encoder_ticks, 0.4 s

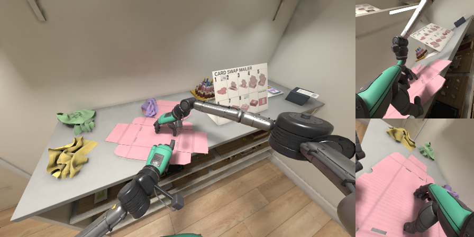R joints 81 26 -88 74 94 -46 -30, 576 4 17, 2 1 -100, 34 94 1, 78, tips 14 0 124, 21 94 126, 4 93 126, -12 94 122, -27 95 107. L joints 12 33 -51 131 -24 -50 49, 420 -12 47, 51 -22 -83, -75 35 -56, 30, tips 16 -16 107, 16 -78 107, 6 -44 74, -10 -40 66, -21 -39 60. Torso joints 230. Base. Head -6 33. Camera 149 -9 488, 75 -8 -66, -10 -99 1
2973,2344,1051,2885,3118,1522,1707,78,14,0,124,21,94,126,4,93,126,-12,94,122,-27,95,107,2180,2422,1467,3541,1770,1474,2603,30,16,-16,107,16,-78,107,6,-44,74,-10,-40,66,-21,-39,60,230,0,0,2048,1982,2425

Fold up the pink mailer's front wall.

2972,2341,1049,2880,3117,1521,1706,77,15,1,124,21,94,126,4,93,126,-12,94,122,-27,95,107,2109,2364,1445,3496,1601,1494,2670,30,16,-16,107,16,-78,107,6,-44,74,-10,-40,66,-21,-39,60,230,0,0,2048,1983,2425
